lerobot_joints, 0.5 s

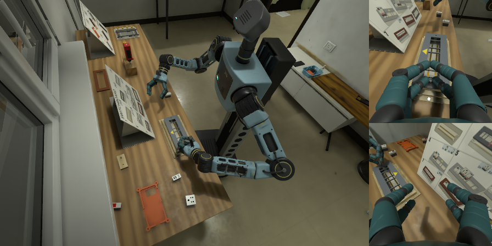R joints 11 28 -13 121 67 -73 57, 469 -78 152, 35 76 -55, 91 -42 1, 63, tips 19 -40 131, 19 40 131, -19 40 131, -19 -40 131. L joints -50 56 27 128 111 -54 18, 334 223 92, 29 -80 -52, -93 -37 4, 0, tips 19 5 131, 19 -8 130, -19 -10 131, -19 11 131. Torso joints 637. Base. Camera 462 680 933, -15 -56 -81, -99 13 9
{"right_j1.pos": 10.6, "right_j2.pos": 28.4, "right_j3.pos": -12.7, "right_j4.pos": 120.6, "right_j5.pos": 66.9, "right_j6.pos": -72.7, "right_j7.pos": 56.7, "right_grip.pos": 57, "right_thumb_x.pos": 18.6, "right_thumb_y.pos": -40.0, "right_thumb_z.pos": 131.3, "right_index_x.pos": 18.6, "right_index_y.pos": 39.5, "right_index_z.pos": 131.2, "right_middle_x.pos": -18.6, "right_middle_y.pos": 39.8, "right_middle_z.pos": 131.2, "right_ring_x.pos": -18.6, "right_ring_y.pos": -39.9, "right_ring_z.pos": 130.8, "left_j1.pos": -50.0, "left_j2.pos": 55.5, "left_j3.pos": 26.8, "left_j4.pos": 128.2, "left_j5.pos": 111.3, "left_j6.pos": -53.9, "left_j7.pos": 18.0, "left_grip.pos": 0, "left_thumb_x.pos": 18.6, "left_thumb_y.pos": 5.5, "left_thumb_z.pos": 130.5, "left_index_x.pos": 18.6, "left_index_y.pos": -7.7, "left_index_z.pos": 130.1, "left_middle_x.pos": -18.6, "left_middle_y.pos": -10.0, "left_middle_z.pos": 131.3, "left_ring_x.pos": -18.6, "left_ring_y.pos": 11.2, "left_ring_z.pos": 131.2, "t1.pos": 636.6, "forward.pos": 0.0, "left.pos": 0.0, "turn_left.pos": 0.0}

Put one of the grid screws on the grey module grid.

{"right_j1.pos": 10.5, "right_j2.pos": 28.4, "right_j3.pos": -12.7, "right_j4.pos": 120.6, "right_j5.pos": 66.9, "right_j6.pos": -72.6, "right_j7.pos": 56.7, "right_grip.pos": 57, "right_thumb_x.pos": 18.6, "right_thumb_y.pos": -40.4, "right_thumb_z.pos": 131.4, "right_index_x.pos": 18.6, "right_index_y.pos": 39.9, "right_index_z.pos": 131.2, "right_middle_x.pos": -18.6, "right_middle_y.pos": 39.8, "right_middle_z.pos": 131.2, "right_ring_x.pos": -18.6, "right_ring_y.pos": -39.7, "right_ring_z.pos": 131.1, "left_j1.pos": -49.9, "left_j2.pos": 55.5, "left_j3.pos": 25.7, "left_j4.pos": 127.9, "left_j5.pos": 110.9, "left_j6.pos": -53.3, "left_j7.pos": 17.6, "left_grip.pos": 0, "left_thumb_x.pos": 18.6, "left_thumb_y.pos": 3.3, "left_thumb_z.pos": 129.6, "left_index_x.pos": 18.6, "left_index_y.pos": -4.0, "left_index_z.pos": 129.3, "left_middle_x.pos": -18.6, "left_middle_y.pos": -4.2, "left_middle_z.pos": 129.1, "left_ring_x.pos": -18.6, "left_ring_y.pos": 5.4, "left_ring_z.pos": 129.2, "t1.pos": 636.6, "forward.pos": 0.0, "left.pos": 0.0, "turn_left.pos": 0.0}
